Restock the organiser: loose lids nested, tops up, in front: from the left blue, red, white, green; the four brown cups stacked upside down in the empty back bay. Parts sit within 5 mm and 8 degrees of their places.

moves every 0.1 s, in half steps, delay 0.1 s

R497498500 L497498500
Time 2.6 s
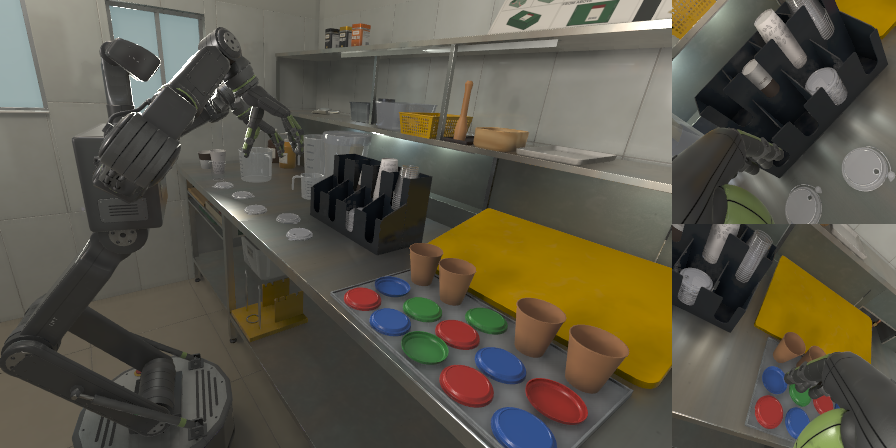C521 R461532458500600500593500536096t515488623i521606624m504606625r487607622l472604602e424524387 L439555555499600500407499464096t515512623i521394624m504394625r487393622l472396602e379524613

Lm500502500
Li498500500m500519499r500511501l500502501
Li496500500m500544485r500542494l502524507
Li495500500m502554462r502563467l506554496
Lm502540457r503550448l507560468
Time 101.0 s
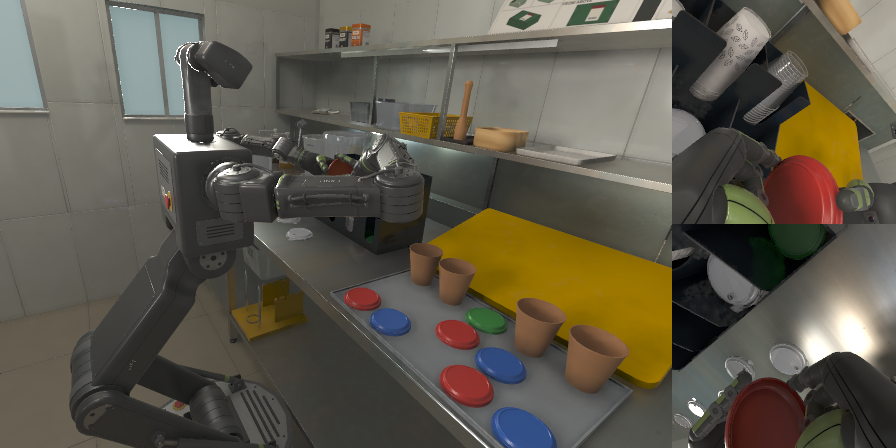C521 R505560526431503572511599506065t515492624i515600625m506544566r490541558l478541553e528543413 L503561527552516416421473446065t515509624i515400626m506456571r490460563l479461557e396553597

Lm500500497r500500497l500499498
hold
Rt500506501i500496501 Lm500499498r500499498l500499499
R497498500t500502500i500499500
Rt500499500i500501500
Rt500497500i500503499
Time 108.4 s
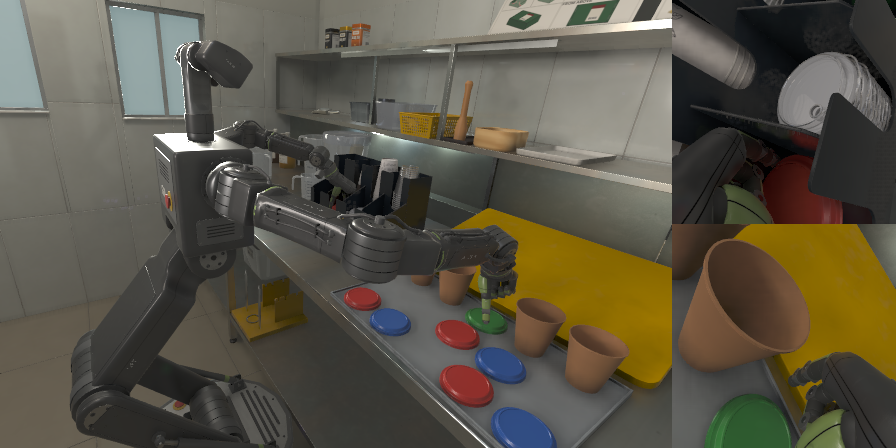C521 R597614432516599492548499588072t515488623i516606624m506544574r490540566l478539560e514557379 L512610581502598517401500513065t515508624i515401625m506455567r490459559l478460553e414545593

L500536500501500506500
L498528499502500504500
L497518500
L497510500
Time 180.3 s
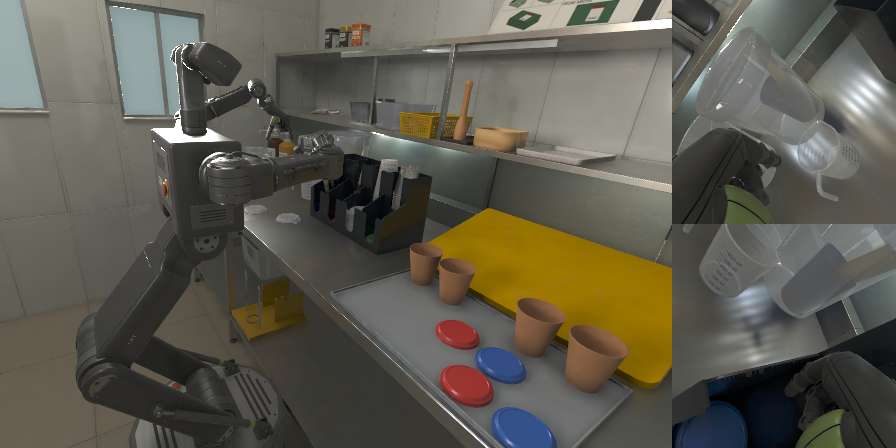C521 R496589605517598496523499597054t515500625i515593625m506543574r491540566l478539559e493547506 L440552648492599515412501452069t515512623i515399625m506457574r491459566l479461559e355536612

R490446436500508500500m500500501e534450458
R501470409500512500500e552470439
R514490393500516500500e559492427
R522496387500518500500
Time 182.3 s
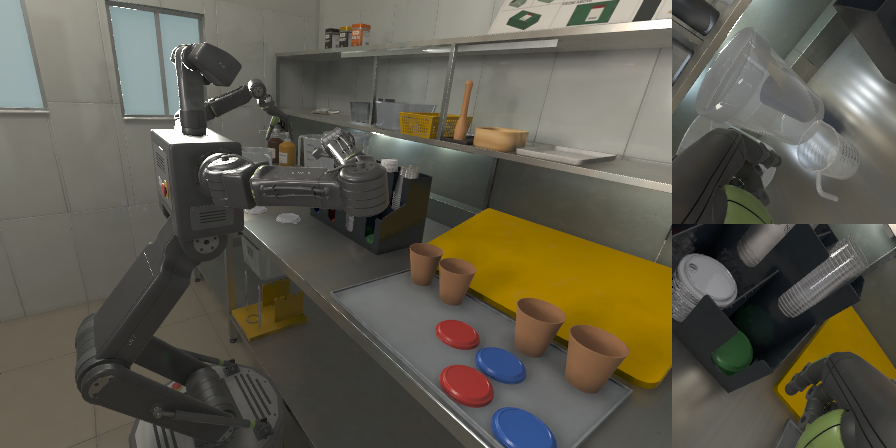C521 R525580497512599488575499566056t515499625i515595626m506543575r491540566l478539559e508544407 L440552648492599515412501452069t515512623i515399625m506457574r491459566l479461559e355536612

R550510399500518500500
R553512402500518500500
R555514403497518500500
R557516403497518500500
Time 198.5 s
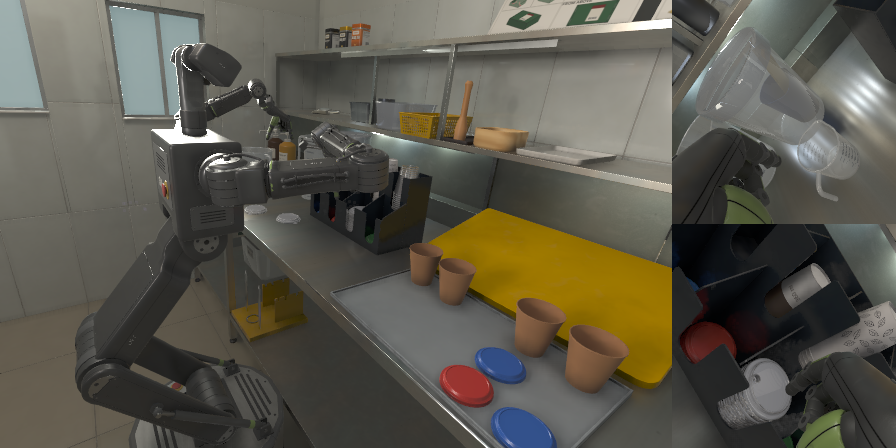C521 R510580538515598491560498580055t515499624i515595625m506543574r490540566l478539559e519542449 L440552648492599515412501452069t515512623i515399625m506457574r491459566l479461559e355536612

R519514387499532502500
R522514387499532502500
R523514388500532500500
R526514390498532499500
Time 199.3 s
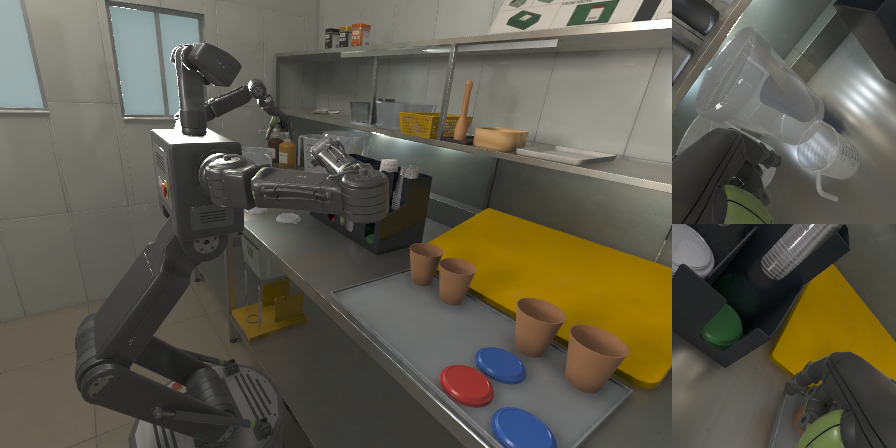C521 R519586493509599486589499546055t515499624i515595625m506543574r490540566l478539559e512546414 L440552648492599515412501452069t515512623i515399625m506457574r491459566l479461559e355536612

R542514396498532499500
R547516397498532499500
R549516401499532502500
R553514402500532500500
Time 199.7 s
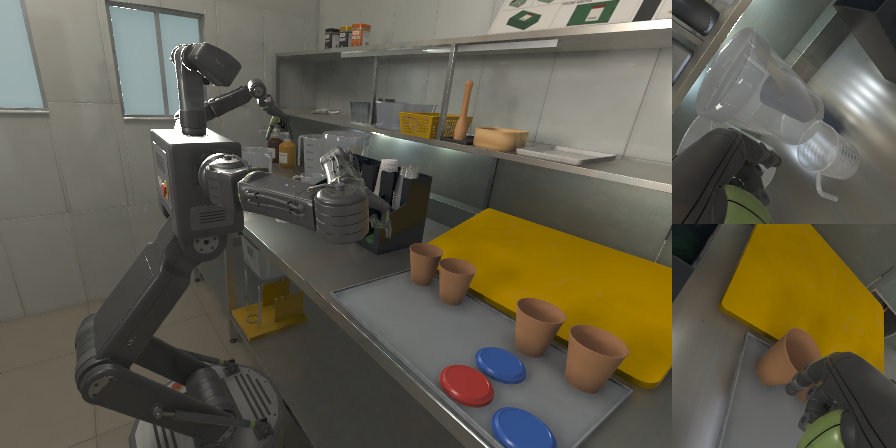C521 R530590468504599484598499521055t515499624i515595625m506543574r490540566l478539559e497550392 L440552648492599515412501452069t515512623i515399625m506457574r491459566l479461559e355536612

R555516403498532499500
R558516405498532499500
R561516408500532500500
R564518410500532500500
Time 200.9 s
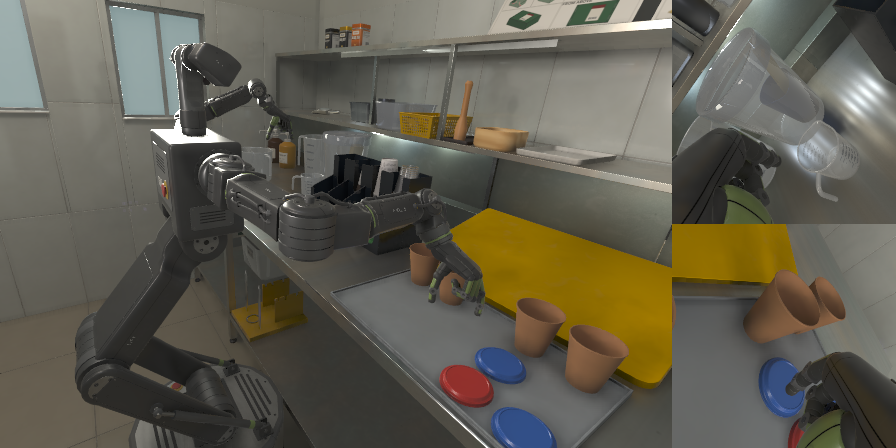C521 R572604410492599485589500454055t515499624i515595625m506543574r490540566l478539559e490552385 L440552648492599515412501452069t515512623i515399625m506457574r491459566l479461559e355536612

R571536434
R561538443e529504528 Le498500499
R543532463
R526520480
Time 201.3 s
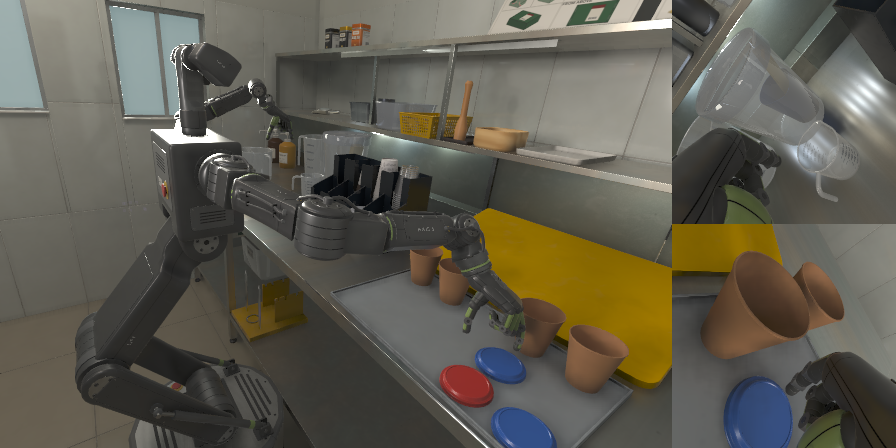C521 R586612396491598484587500451055t515499624i515595625m506543574r490540566l478539559e496553391 L440552648492599515412501452069t515512623i515399625m506457574r491459566l479461559e355536612

R511510493
hold
hold
hold
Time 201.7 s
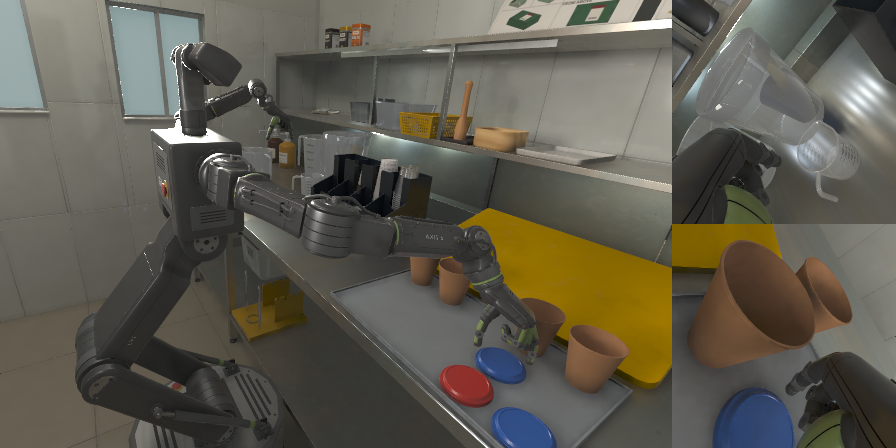C521 R588614394492598484588499452055t515499624i515595625m506543574r490540566l478539559e497554392 L440552648492599515412501452069t515512623i515399625m506457574r491459566l479461559e355536612

hold
hold
R498496503502500501500
hold
hold
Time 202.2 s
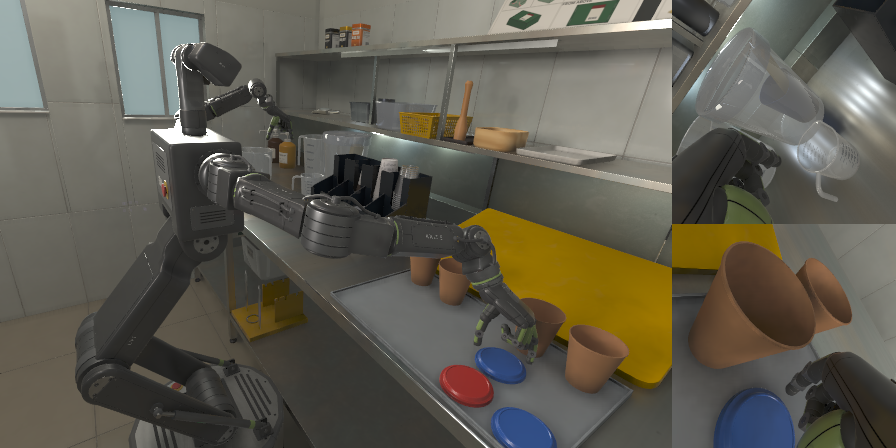C521 R588614395492598485588500452055t515499624i515595625m506543574r490540566l478539559e497554392 L440552648492599515412501452069t515512623i515399625m506457574r491459566l479461559e355536612

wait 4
R497500498
R495504496
R495508493
R498508493498500499500
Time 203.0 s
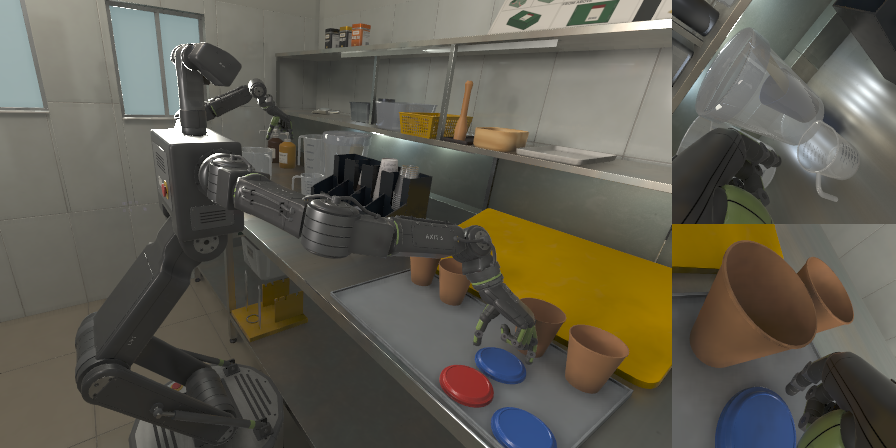C521 R588615394492598485588500452055t515499624i515595625m506543574r490540566l478539559e497554392 L440552648492599515412501452069t515512623i515399625m506457574r491459566l479461559e355536612

R496506492
R497506495
R497508495
R497508498
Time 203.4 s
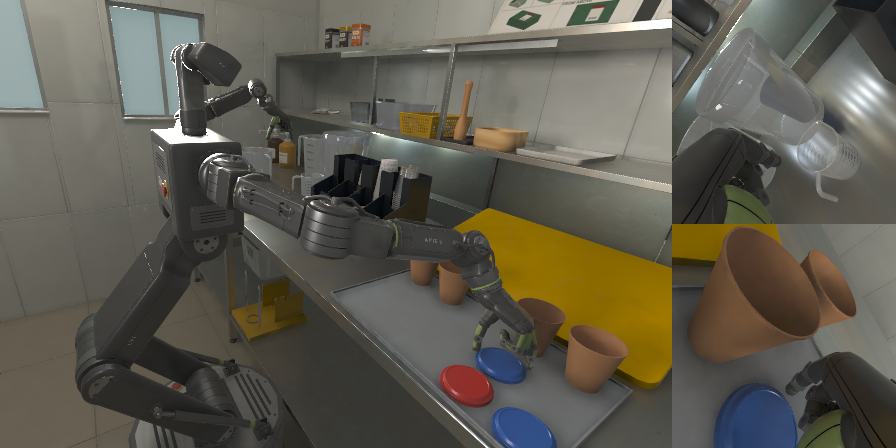C521 R588617393492598484588499452055t515499624i515595625m506543574r490540566l478539559e497554391 L440552648492599515412501452069t515512623i515399625m506457574r491459566l479461559e355536612

R497506500
R499506502
R497508500
R497508500
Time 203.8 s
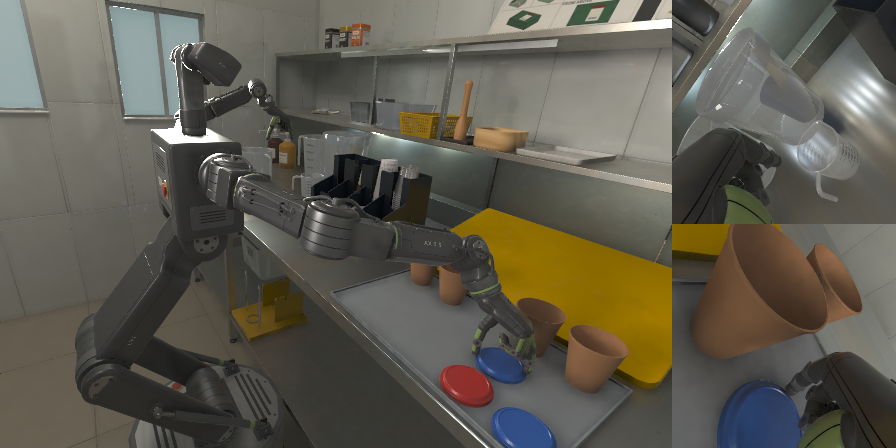C521 R588619393492598484588499452055t515499624i515595625m506543574r490540566l478539559e497554392 L440552648492599515412501452069t515512623i515399625m506457574r491459566l479461559e355536612

R498496499
Ri501499501
R498498499
hold
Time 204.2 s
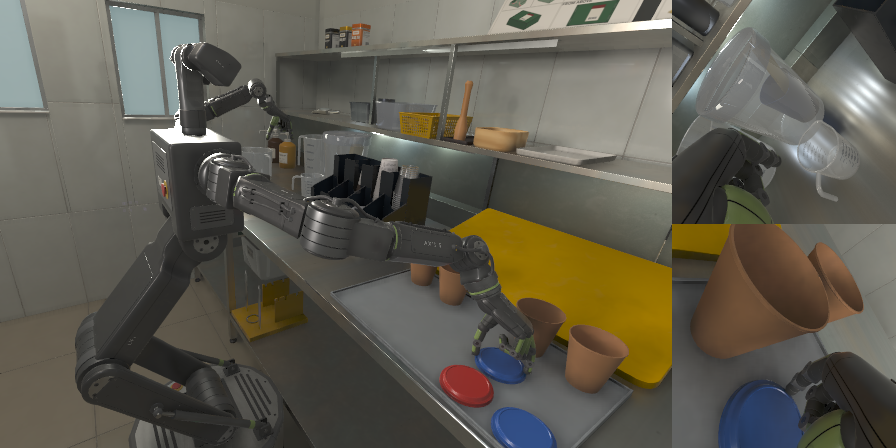C521 R588619393492598484588499452056t515499624i515595625m506543574r490540566l478539559e497554392 L440552648492599515412501452069t515512623i515399625m506457574r491459566l479461559e355536612

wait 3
Rt501506501i500496500
hold
R497496500t500506500i500499500
R497496500500500497500t500504500i500501500
Rt500499500i500498500
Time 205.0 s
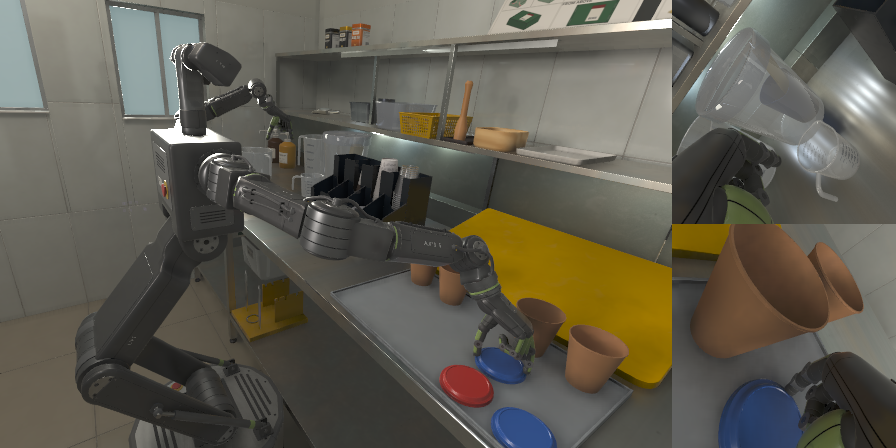C521 R588619393493598484588499452051t515503624i515595625m506543574r490540566l478539559e496554391 L440552648492599515412501452069t515512623i515399625m506457574r491459566l479461559e355536612

R498498499t500502501i500492501m500500499r500501499l501500499
Rt500504501m500500497r500500497l501500497
Rt501506500
Rt501507500i500496500m500500497r500500497l500500497
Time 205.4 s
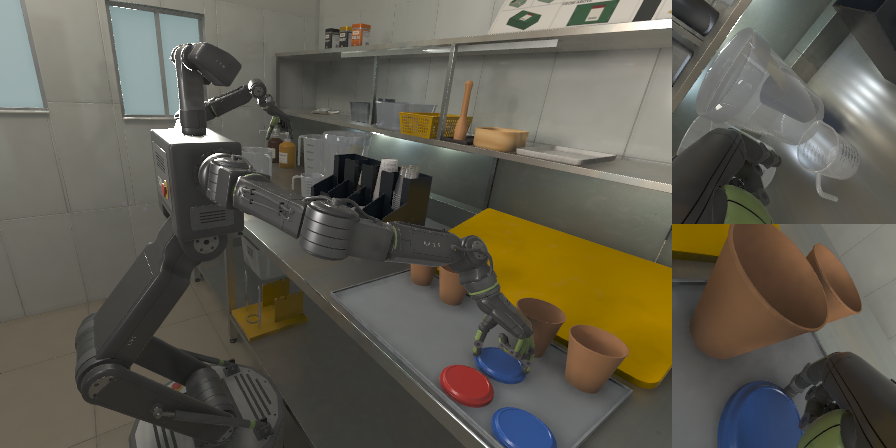C521 R588619393493598484588498452051t515502625i515592626m506543572r490540563l479539557e496554391 L440552648492599515412501452069t515512623i515399625m506457574r491459566l479461559e355536612

Rt501506500m500500497r500500497l500501498
R498498499500500500500m500500497r500501498l500501498
R498496499i500495501m500500497r500501498
R498492499
R500488500t500506500i500493500m500501498r499501499l500501499
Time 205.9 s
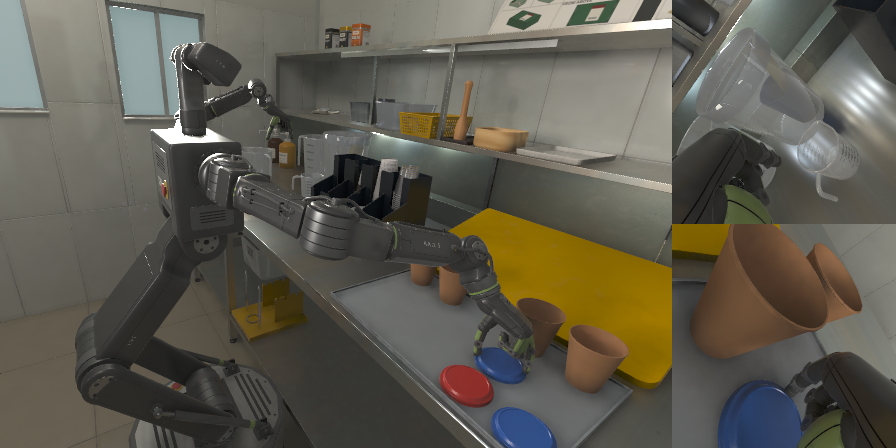C521 R588619393493598484588498452051t515503624i515593626m506544568r490541560l479540554e496554391 L440552648492599515412501452069t515512623i515399625m506457574r491459566l479461559e355536612

R497484500
R496478502
R495468506500498500500
R487452523500492500500
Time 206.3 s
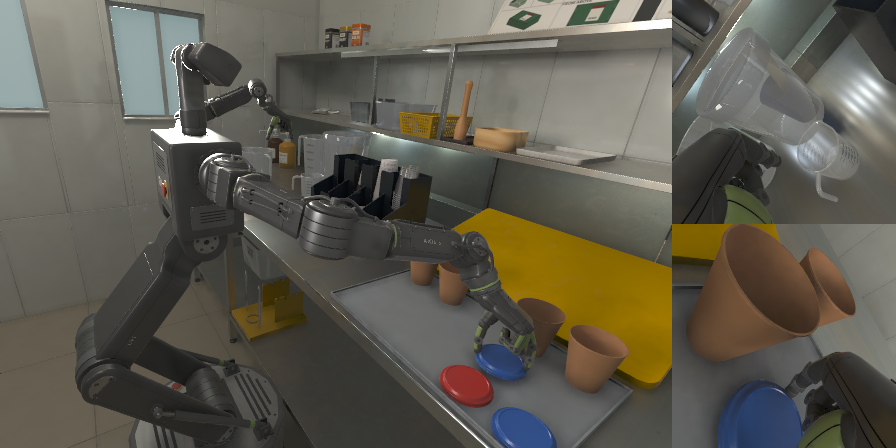C521 R588616393493598484588498452051t515502624i515592625m506544566r490541559l478541554e496554391 L440552648492599515412501452069t515512623i515399625m506457574r491459566l479461559e355536612

R476440540500486500500
R464436561500478500500
R454438576500474500500
R450444585500472500500
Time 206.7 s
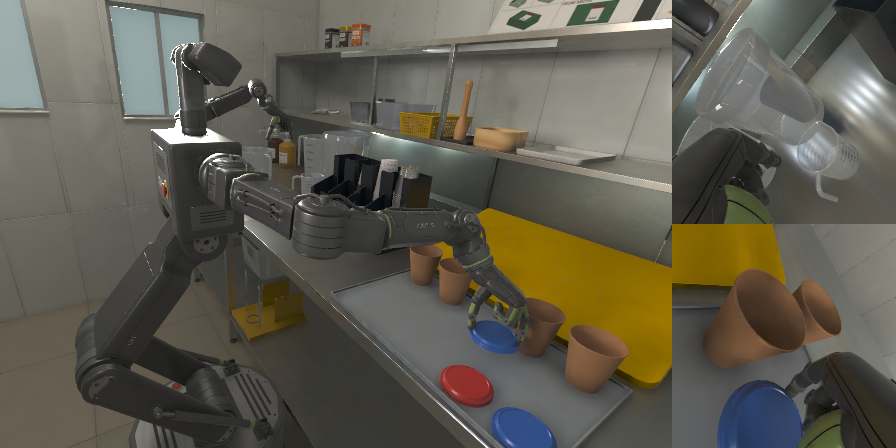C521 R582604403495598483593498463051t515502624i515592625m506544566r490541559l478541554e491552386 L440552648492598515412501452069t515512623i515399625m506457574r491459566l479461559e355536612

R450450588500472500500
R449452592502472501500
R448456591500472503500
R446458593500472503500
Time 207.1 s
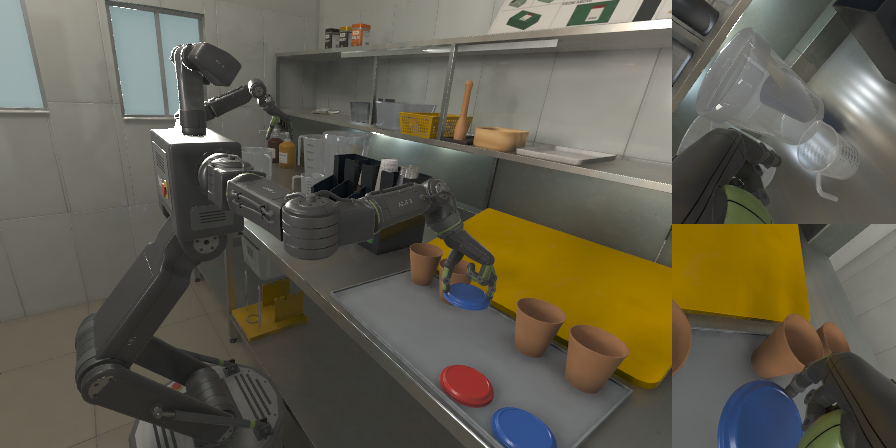C521 R572593422499598483599498483051t515502624i515592625m506544566r490541559l478541554e489551385 L440552648492599515412501452069t515512623i515399625m506457574r491459566l479461559e355536612

R448460594502472501500
R448462594502472501500
R448466594500472500500
R448466594500472500500
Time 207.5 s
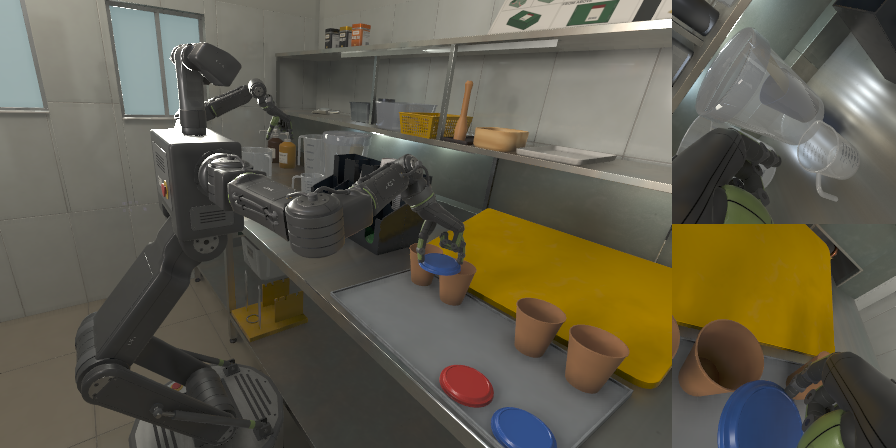C521 R561585443502598483600498504051t515502624i515592625m506544566r490541559l478541554e493550388 L440552648492599515412501452069t515512623i515399625m506457574r491459566l479461559e355536612

R448468594500472503500e532488531 Le500502500
R449470595500472503500
R449472595500472500500
R447476596500472500500
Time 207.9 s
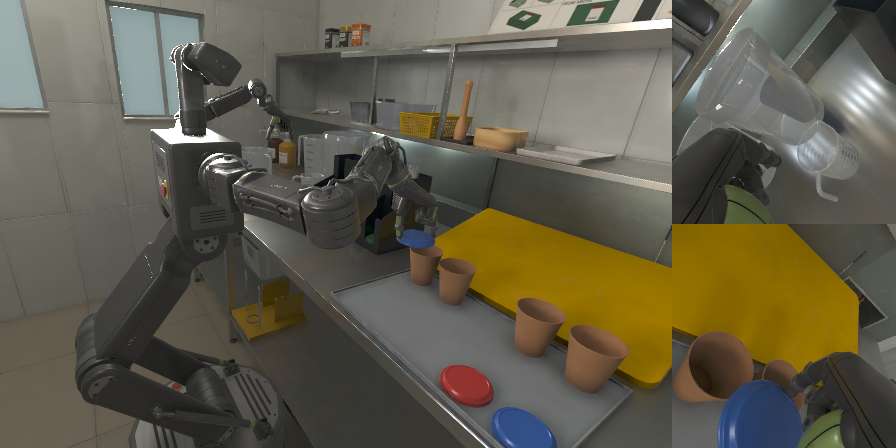C521 R551578464506598483597499525051t515502624i515592625m506544566r490541559l478541554e500548396 L440552648492599515412501452069t515512623i515399625m506457574r491459566l479461559e355536612

R448476594502472501500t499507500i501495501
R449476595502472501500e537482556
R449478595502472501500
R448480597500472500500
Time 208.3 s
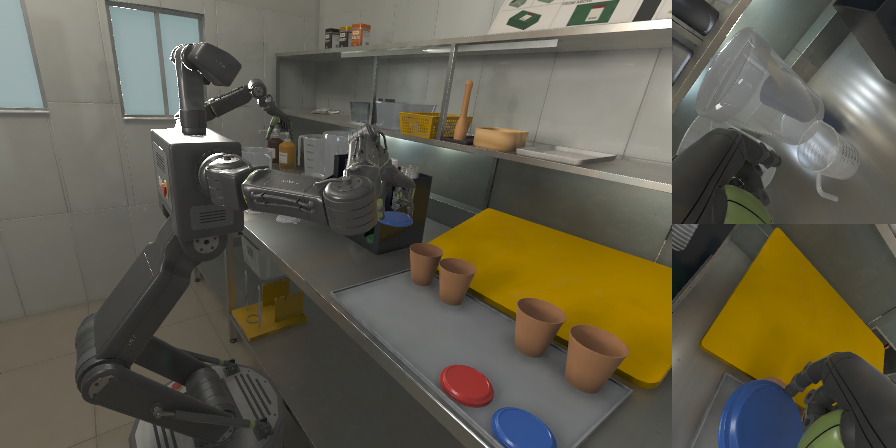C521 R540574485509598485589499545051t514503624i515593625m506544566r490541559l478541554e509545408 L440552648492599515412501452069t515512623i515399625m506457574r491459566l479461559e355536612

R448482597500472500500
R449486595502472501500
R449488595502472501500e523482580
R451490597502472501500e519482582
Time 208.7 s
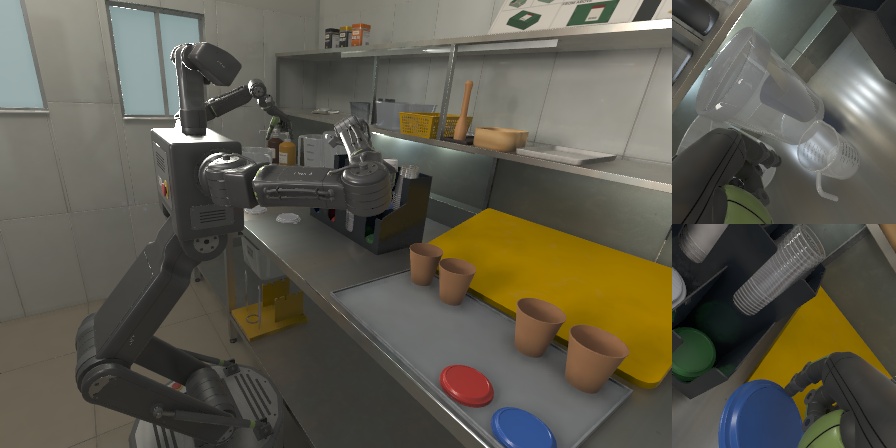C521 R530571507511598487578500562051t514503624i515593625m506544566r490541559l478541554e516541425 L440552648492599515412501452069t515512623i515399625m506457574r491459566l479461559e355536612

R451490597502472501500e514484588
R450492598500472500500t501505501i500493501
R451494599501472498500
R453496598503472500500
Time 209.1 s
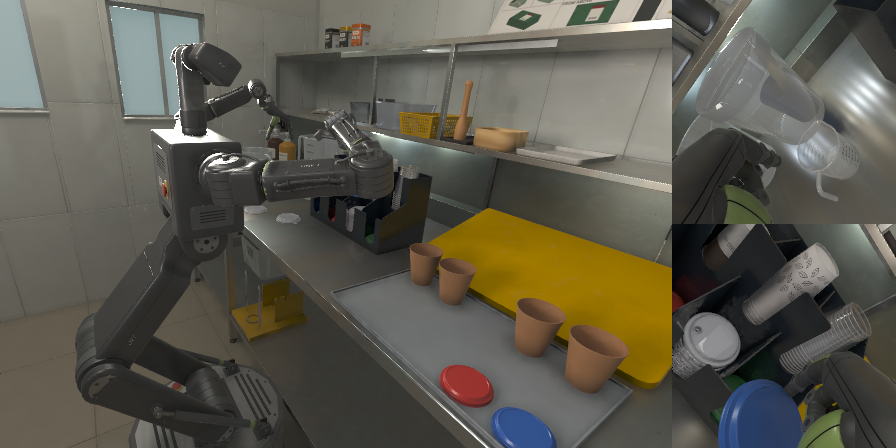C521 R519569529514598489564500577051t514503624i515593625m506544566r490541559l478541554e518539445 L440552648492599515412501452069t515512623i515399625m506457574r491459566l479461559e355536612

R453498598502472501500
R453500598502472501500e490496587
R453500598502472501500e484494584
R455502597503472500500e479498583
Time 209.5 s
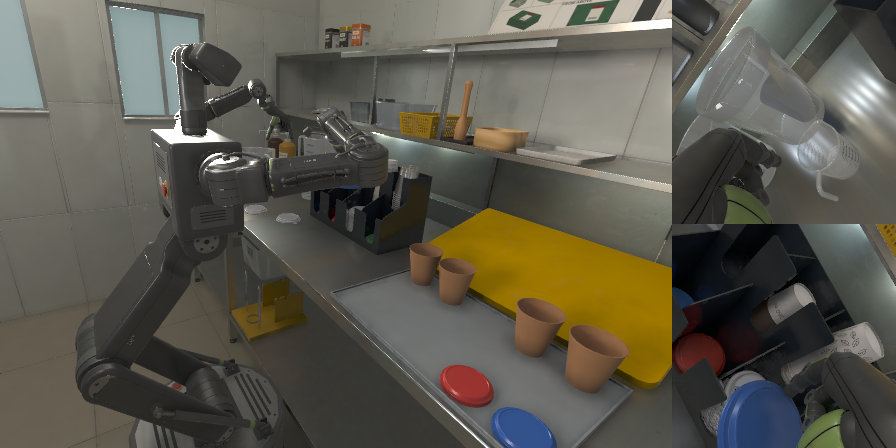C521 R509569551515599492546500589051t515502625i515592626m506544566r490541559l478541554e516538464 L440552648492599515412501452069t515512623i515399625m506457574r491459566l479461559e355536612

R457504599501474498500
R458506600500476500500
R458508600502480501500
R463510601503486500500
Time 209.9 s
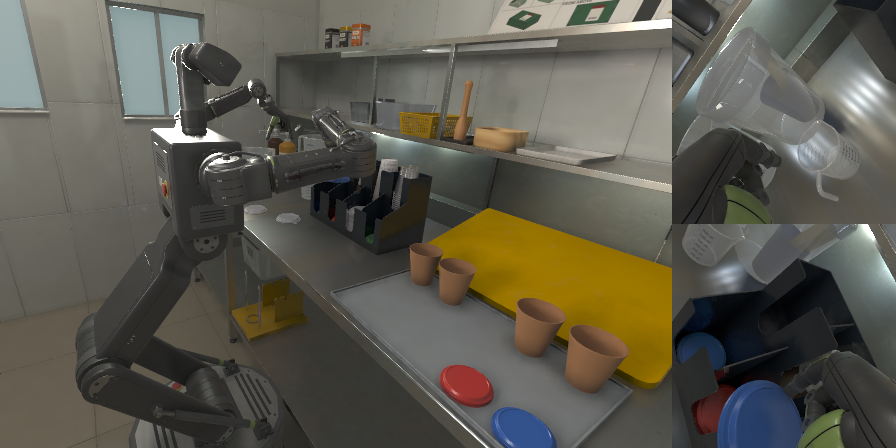C521 R500570573516599495529501596051t515502625i515592626m506544566r490541559l478541554e509539483 L440552648492599515412501452069t515512623i515399625m506457574r491459566l479461559e355536612

R468510600503492500500
R475512598e435488584
R484512590e432482576
R496506566e443490559
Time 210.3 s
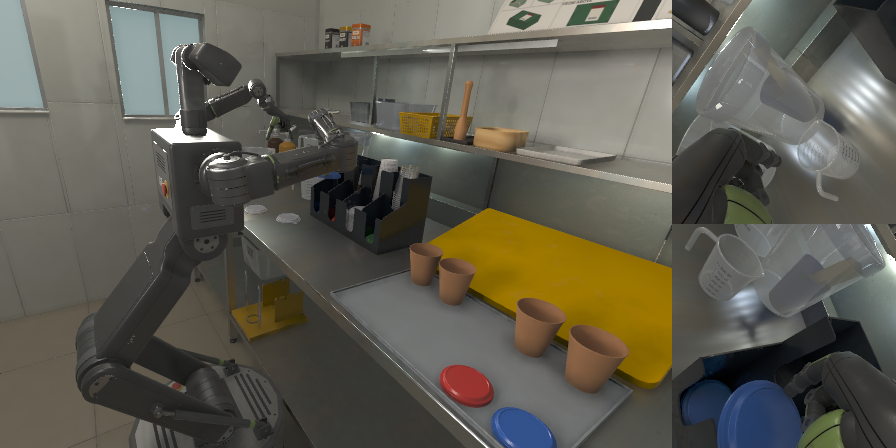C521 R494573595516599496524500597051t515502625i515592626m506544566r490541559l478541554e496537501 L440552648492599515412501452069t515512623i515399625m506457574r491459566l479461559e355536612

R503504541
R505500517
hold
hold
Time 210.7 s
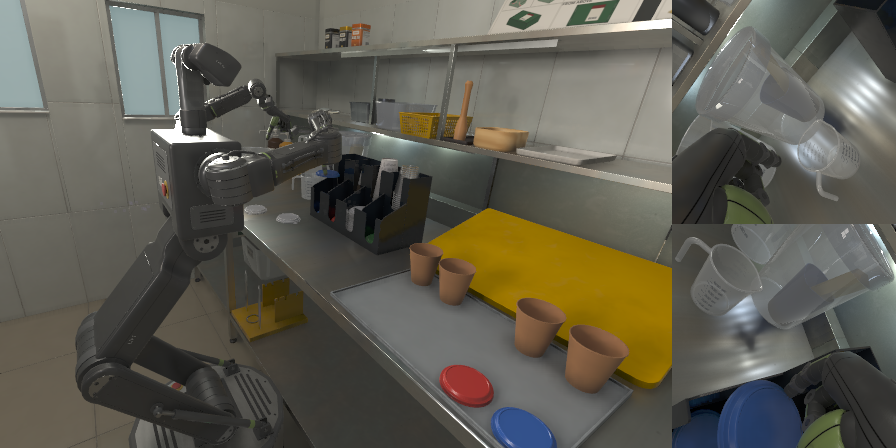C521 R494575604517599496524500597051t515502625i515592626m506544566r490541559l478541554e491537506 L440552648492599515412501452069t515512623i515399625m506457574r491459566l479461559e355536612

hold
hold
hold
R501498496t501507500i500495500
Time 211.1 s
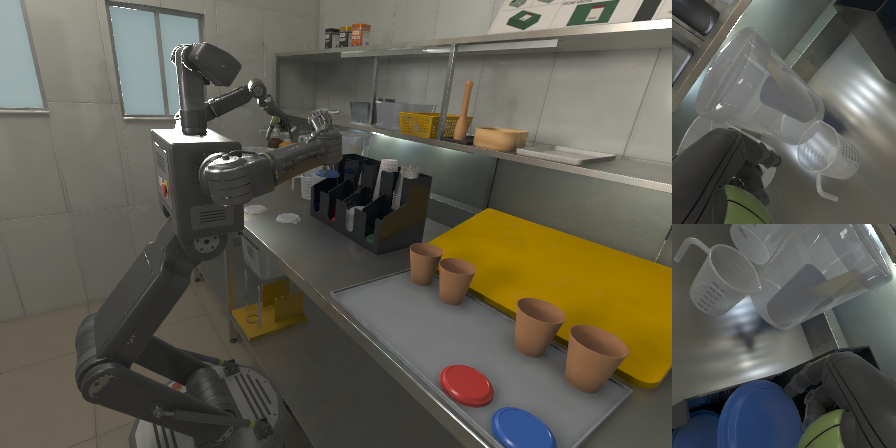C521 R494575604517599497524499597051t515502625i515592626m506544566r490541559l478541554e492538506 L440552648492599515412501452069t515512623i515399625m506457574r491459566l479461559e355536612

R501498493
hold
hold
hold
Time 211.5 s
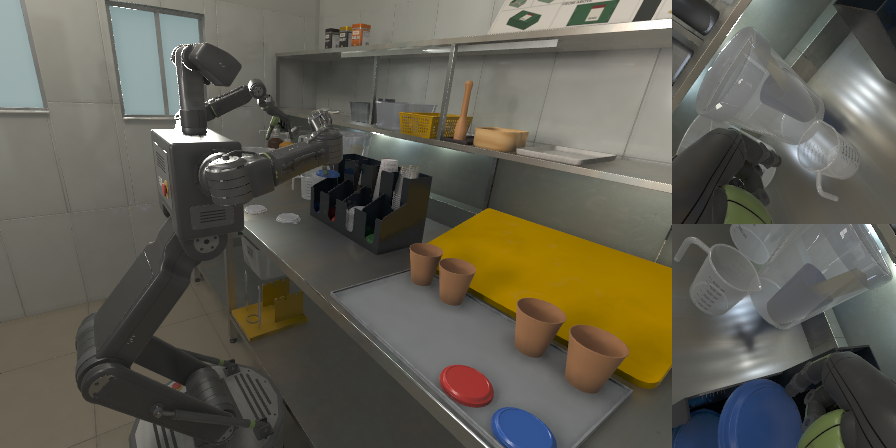C521 R494575603517599497524499597051t515503624i515593625m506544566r490541559l478541554e492538505 L440552648492599515412501452069t515512623i515399625m506457574r491459566l479461559e355536612

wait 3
R504502498
R507508501500498500500
R510520503
R510532503498500499500
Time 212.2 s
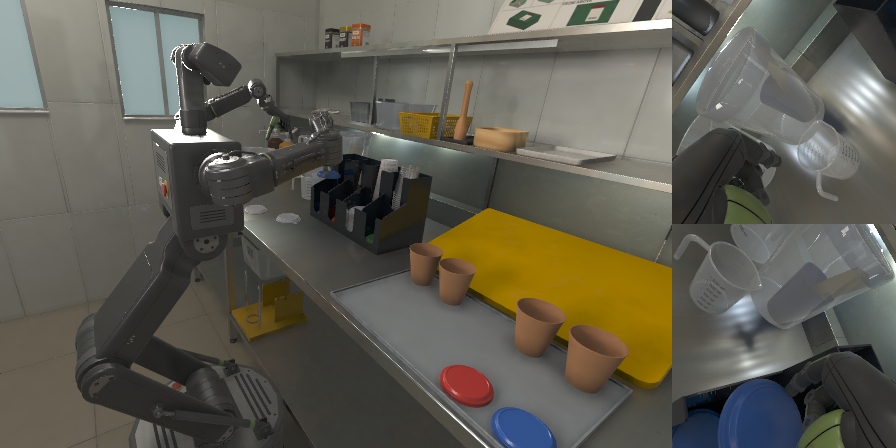C521 R495577604517599497523499597051t516503624i515593625m506544566r490541559l478541554e492539506 L440552648492599515412501452069t515512623i515399625m506457574r491459566l479461559e355536612

R506544499
R501554498
R501566496
R499574494
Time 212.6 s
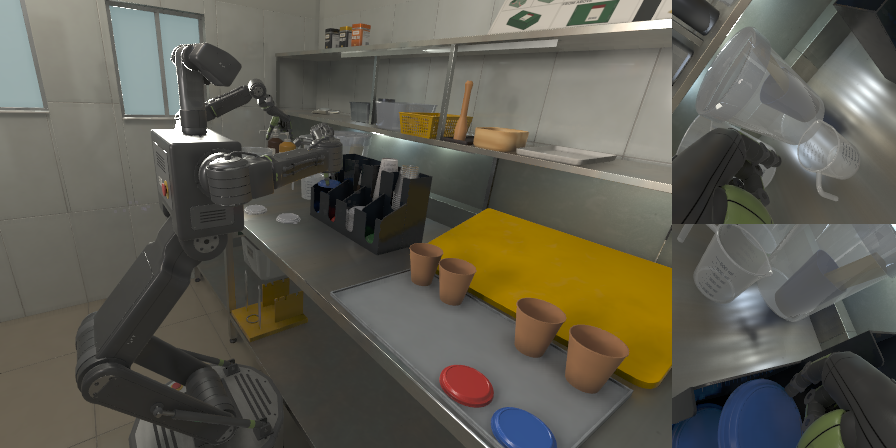C521 R496589605517598496524500597051t516503624i515593625m506544566r490541559l478541554e493546506 L440552648492599515412501452069t515512623i515399625m506457574r491459566l479461559e355536612

R499584494
R498590496e498542503
R498578496t499505501i500493501e495536503
R498558499
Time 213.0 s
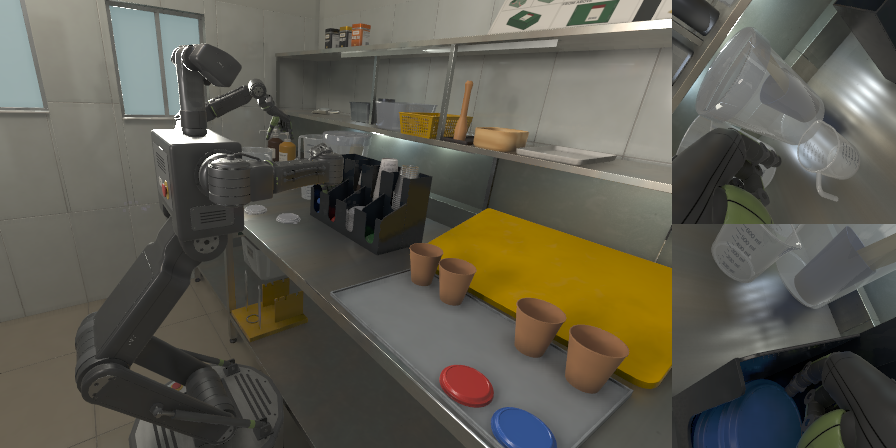C521 R497606604517598496524500597051t515503624i515593625m506544566r490541559l478541554e493553506 L440552648492599515412501452069t515512623i515399625m506457574r491459566l479461559e355536612

R498540499502498501500
R498532496
R501518496t500507500i500495500
R501510496
